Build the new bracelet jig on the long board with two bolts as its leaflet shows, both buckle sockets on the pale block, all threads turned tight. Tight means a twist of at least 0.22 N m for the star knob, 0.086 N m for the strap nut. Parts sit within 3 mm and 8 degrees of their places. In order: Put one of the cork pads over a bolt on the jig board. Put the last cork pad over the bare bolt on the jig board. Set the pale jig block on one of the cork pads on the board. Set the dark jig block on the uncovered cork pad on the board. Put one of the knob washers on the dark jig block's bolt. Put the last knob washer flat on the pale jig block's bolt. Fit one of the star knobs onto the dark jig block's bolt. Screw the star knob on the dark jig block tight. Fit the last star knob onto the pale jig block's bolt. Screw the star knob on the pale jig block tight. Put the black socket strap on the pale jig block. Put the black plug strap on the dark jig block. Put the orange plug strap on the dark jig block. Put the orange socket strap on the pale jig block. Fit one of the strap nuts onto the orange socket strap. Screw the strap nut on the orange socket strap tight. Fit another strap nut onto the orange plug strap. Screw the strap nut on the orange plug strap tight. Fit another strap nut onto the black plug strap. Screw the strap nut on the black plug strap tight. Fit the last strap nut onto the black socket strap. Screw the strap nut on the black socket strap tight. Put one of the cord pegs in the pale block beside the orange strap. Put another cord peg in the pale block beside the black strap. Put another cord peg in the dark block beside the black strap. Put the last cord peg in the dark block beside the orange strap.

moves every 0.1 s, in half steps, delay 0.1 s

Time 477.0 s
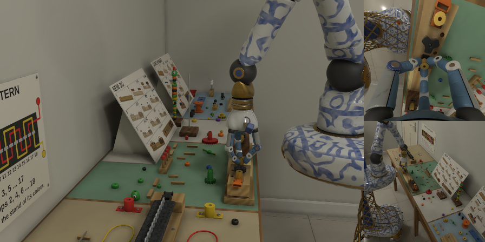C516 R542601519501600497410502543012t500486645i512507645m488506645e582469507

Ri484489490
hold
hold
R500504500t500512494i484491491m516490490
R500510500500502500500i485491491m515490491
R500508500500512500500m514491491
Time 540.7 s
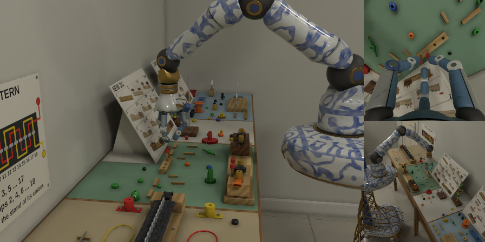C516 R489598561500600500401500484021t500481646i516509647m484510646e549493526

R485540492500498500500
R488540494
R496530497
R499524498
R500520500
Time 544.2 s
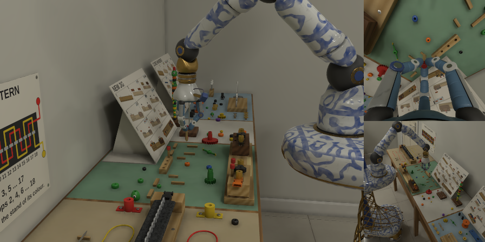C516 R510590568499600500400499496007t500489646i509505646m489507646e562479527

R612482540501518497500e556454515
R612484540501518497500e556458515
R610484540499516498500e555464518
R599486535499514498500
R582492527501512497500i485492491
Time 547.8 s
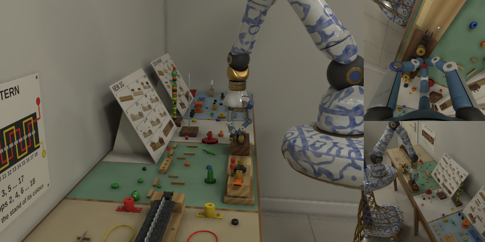C516 R547600580499600500401500516007t500489646i509505646m489507646e570472538

hold
R500500500
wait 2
Rt500506497i492496496m508495496
Rt500500499i499500500m501500500
Rt500499500i501500500m499500500
Rt500499500i501501500m499501500
Rt500498500i502501500m498501500
Rt500497500m498501500
Rt500496500i503502500m497502500
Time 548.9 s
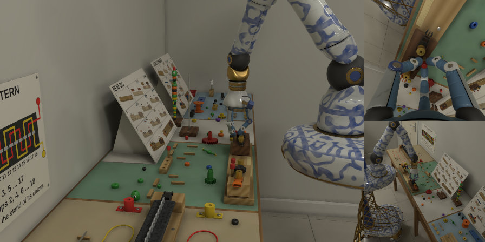C516 R547600580499600500401499516012t500486646i511507647m486508646e570472538

Ri504502500m498501500
Rt500498500
Rt500498500
hold
hold
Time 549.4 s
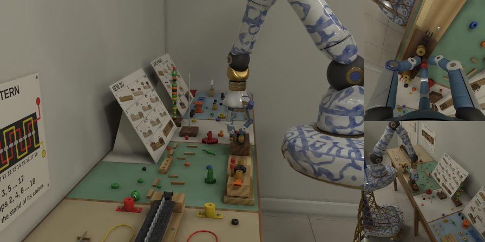C516 R547600580499600500401500516020t500482646i515509647m484509646e570472538

Rt500500501
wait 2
R500482500t500499500i501501500m499500500
R495466498
R474462492
R447466487
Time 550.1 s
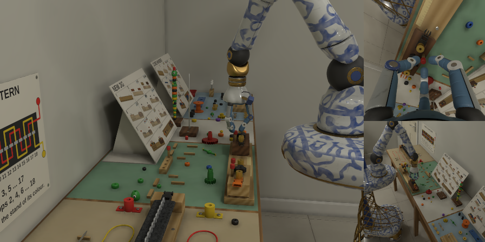C516 R544594580499600500401499516022t500481647i516510647m484509646e573470535

R414482483e468520471
R392500478e444538471
R383508474500502500500
R383510474
R383508474
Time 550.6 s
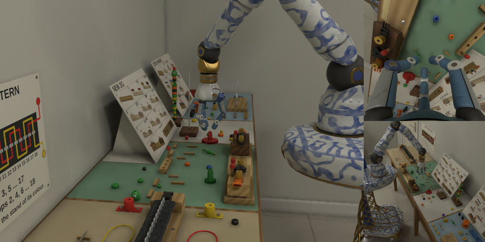C516 R516593574501600500401501517022t500481647i516510647m484509646e560480528

R386508475500502500500
R397510478
R414512481
R448518489e473536500
R481524498e486522498
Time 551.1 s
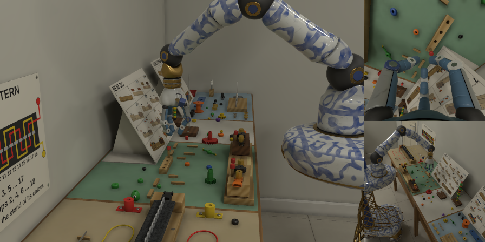C516 R491596568502600500402502518022t500481647i516510647m484509646e548494527

R496516500
R500504500499500503500
hold
R501500502
hold
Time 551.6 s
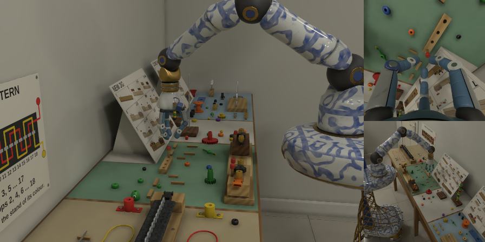C516 R490598568500600500402500518022t500481647i516510647m484509646e547495527

hold
hold
R494520496
R488538493
R488538494
R496528497501502502500
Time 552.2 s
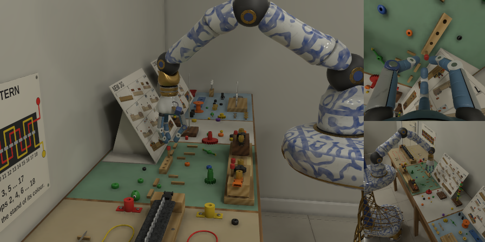C516 R489604567501600500402501518022t500481647i516510647m484509646e545499527

R500522500
R502520499500500500500
R500512500
hold
hold
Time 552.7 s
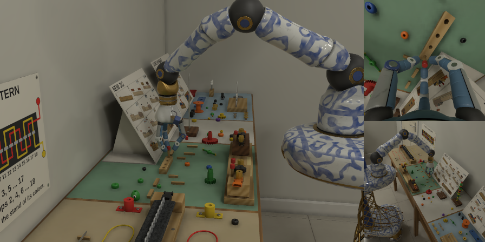C516 R488609567500600500402500519022t500481647i516510647m484509646e544502528

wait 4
Rt500505500i496497500m504498500
hold
Rt500505500i496497500
Rt500505500i495497500m504498500
Rt500505500i495498500m504498500
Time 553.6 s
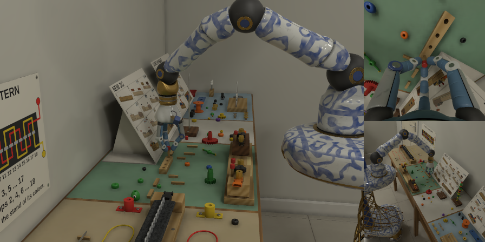C516 R488609567500600500402500519012t500487647i512507647m487507646e544501528

Rt500505500i495497500m504498500
Rt500503498i496497497m504498498
Rt500507495i490494493m510494494
Rt500512492i484491488m516491489
Rt500513493i483491489m516491490
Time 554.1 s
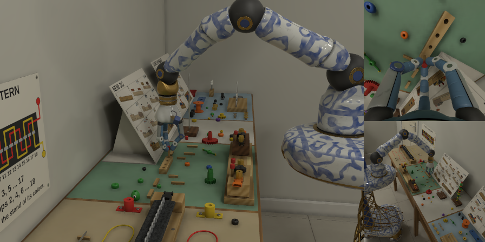C516 R488609567500600500402500519007t500489646i510505646m489506646e544501528

Ri484492490m515491490
Rt500512494
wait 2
R500482500
R502462499
R505438502
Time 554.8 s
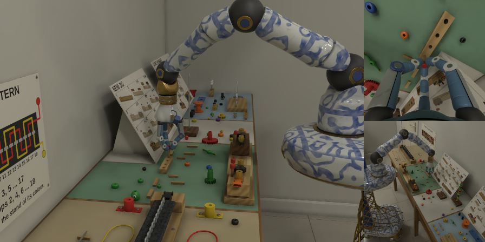C516 R488606567500600500402500519007t500489646i510505646m489506646e545499527

R517426507
R552438522e538446495
R588458536
R604474541500498500500
R610482545
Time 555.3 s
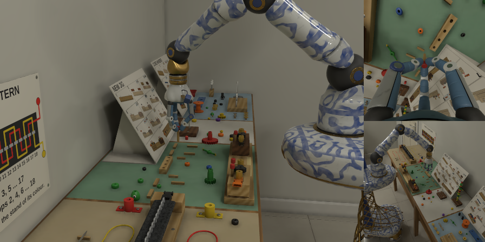C516 R502591573499600500402499518007t500489646i510505646m489506646e557483528

R613484546501498497500
R612482544
R612482544e552462520
R610484545e549466519
R601486540e545472520
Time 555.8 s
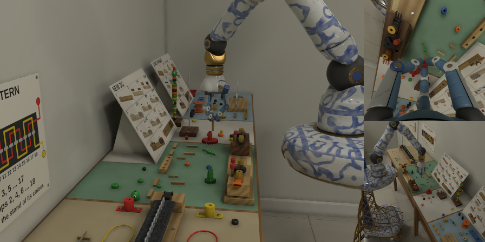C516 R533586585499600500402499517007t500489646i510505646m489506646e572471535

R583492534501498497500
R550508521
R520520510
R505516502
hold
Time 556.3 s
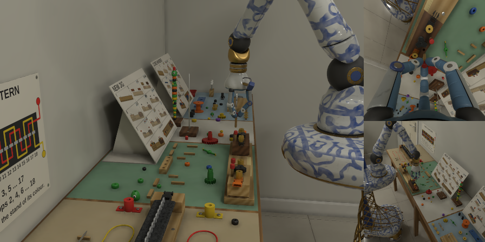C516 R548588591500600500401500516007t500489646i510505646m489506646e576469538

hold
hold
hold
hold
hold
R498516501
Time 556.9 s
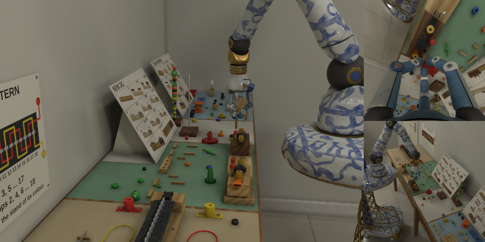C516 R549588590500600500401500516007t500489646i510505646m489506646e576469538

R498530501502500499500
R498530501
R498520501
R501514502
R500512500
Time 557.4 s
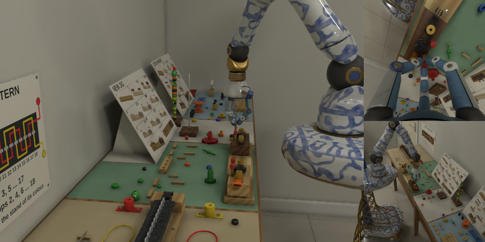C516 R548594591501600501401500516007t500489646i510505646m489506646e571472540

R500510500
R502508499
R502506499
R500502500
hold
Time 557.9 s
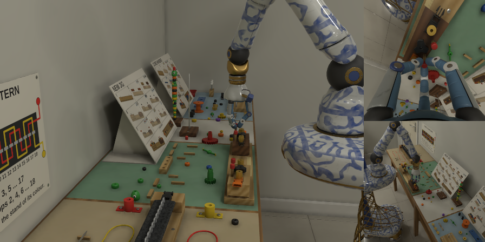C516 R548597591500600501401500516007t500489646i510505646m489506646e570473541

hold
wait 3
R500508500
R500516500
R500516500
R500512500
